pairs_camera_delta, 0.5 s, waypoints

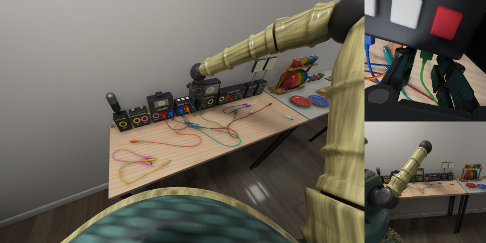R 85 -91 787, 0 70 72, 93 -26 25, 34. Base. Head 5 46. Camera 1415, 0 -70 -72

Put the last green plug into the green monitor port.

position x=+7 y=-20 z=-27 rotation rx=+0.1 ry=-0.1 rz=+0.7 grip=+7 | base forward=+0 left=+0 turn_left=+0.0
